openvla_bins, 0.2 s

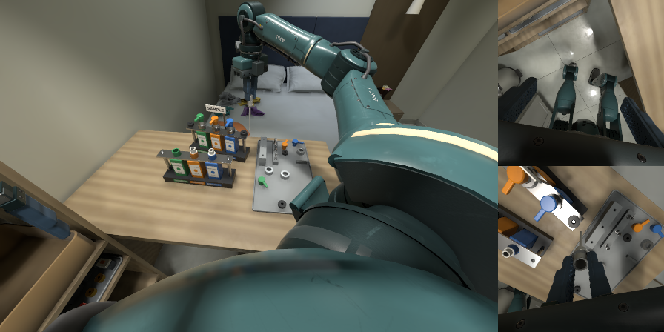R 4 -252 594, -1 70 71, 76 -45 46, 18. L -295 114 190, 0 71 71, 71 -50 50, 110. Base. Head -45 45. Camera 545, 0 -71 -71

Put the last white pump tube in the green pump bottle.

98 140 107 128 115 114 37 128 128 128 128 128 128 255 128 128 128 128 128
